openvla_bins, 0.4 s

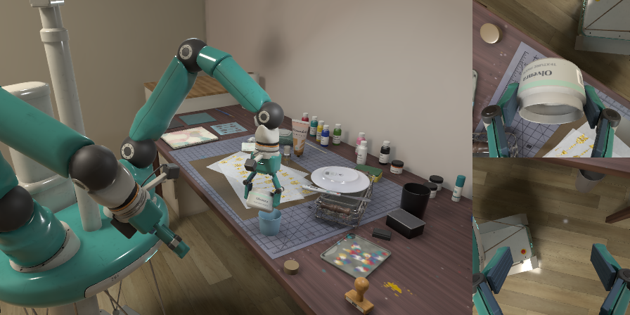R -133 165 737, 38 64 67, 68 29 -67, 95. L 71 115 1026, -7 96 26, -85 -20 48, 74. Camera 1443, -1 -91 -41

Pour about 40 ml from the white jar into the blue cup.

128 128 128 128 128 128 251 133 134 129 80 96 139 172
